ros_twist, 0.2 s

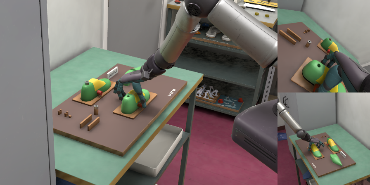R 622 215 47, 7 5 -100, 82 56 9, 65, tips 16 -24 118, 26 55 121, 1 56 117, -12 111 119, -28 108 100. Camera -505 904 784, 74 -48 -47, -52 -85 6

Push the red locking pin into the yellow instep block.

twist: {linear: {x: 0.015, y: 0.014, z: 0.001}, angular: {x: 0.00, y: 0.00, z: 0.00}}
gripper: {position: 0.051}
thumb: {thumb_x: -0.009, thumb_y: -0.002, thumb_z: 0.002}
index: {index_x: 0.000, index_y: 0.000, index_z: 0.000}
middle: {middle_x: 0.005, middle_y: 0.000, middle_z: 0.000}
ring: {ring_x: 0.000, ring_y: 0.000, ring_z: 0.000}
little: {little_x: 0.000, little_y: 0.000, little_z: 0.000}
